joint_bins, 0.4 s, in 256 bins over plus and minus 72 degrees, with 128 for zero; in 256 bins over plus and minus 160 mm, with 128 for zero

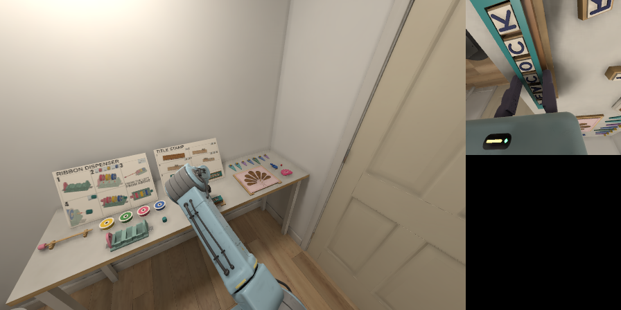R joints -19 61 -37 79 24 63 44, 673 -20 41, 0 -1 -100, 100 0 0, 35. Torso joints 518. Camera 20 142 730, 76 -41 -50, -47 -88 0

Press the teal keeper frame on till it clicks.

128 129 128 128 128 128 128 102 128
